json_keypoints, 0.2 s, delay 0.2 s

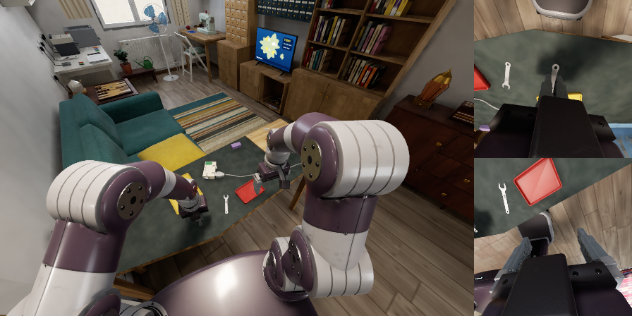R 316 -267 182, 0 0 -100, 0 -100 0, 94. L 351 13 61, 6 -5 -100, 6 100 -4, 9. Base. Camera 17 -29 718, 65 -24 -73, -34 -94 0
{"right": {"points": [316.6, -267.7, 302.5, 316.3, -210.4, 182.6, 316.3, -324.4, 182.4]}, "left": {"points": [343.4, 18.3, 180.8, 352.1, 27.1, 60.6, 350.3, -1.8, 61.8]}, "base": [0.0, 0.0, 0.000]}

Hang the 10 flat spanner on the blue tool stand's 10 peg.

{"right": {"points": [316.4, -267.1, 302.6, 316.3, -210.1, 182.7, 316.3, -324.1, 182.6]}, "left": {"points": [335.0, 95.0, 198.8, 369.5, 90.3, 83.6, 380.1, 73.9, 89.2]}}
